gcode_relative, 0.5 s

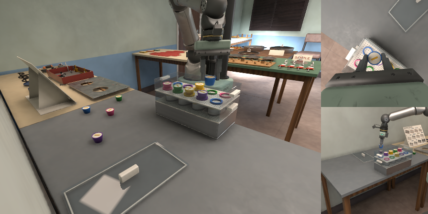R 501 361 232, 11 9 -99, 67 -74 0, 40. Base. Camera 1042 649 405, -64 -64 -43, -69 72 -4

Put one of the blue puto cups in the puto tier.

G91 G1 X-21.0 Y17.8 Z-52.1 A-0.1 B-0.1 C2.6 S37.8
